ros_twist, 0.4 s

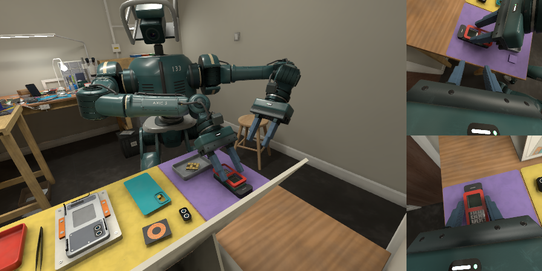R 549 150 37, 62 27 -74, 39 -92 0, 47. L 484 255 87, 31 -54 -78, -88 -48 -1, 43. Base. Camera 956 8 360, -89 15 -44, 20 98 -6

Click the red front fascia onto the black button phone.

right_twist: {linear: {x: 0.004, y: 0.000, z: -0.025}, angular: {x: 0.00, y: 0.00, z: 0.00}}
right_gripper: {position: 0.036}
left_twist: {linear: {x: 0.000, y: 0.000, z: 0.000}, angular: {x: 0.00, y: 0.00, z: 0.00}}
left_gripper: {position: 0.043}
cmd_vel: {linear: {x: 0.000, y: 0.000}, angular: {z: 0.000}}
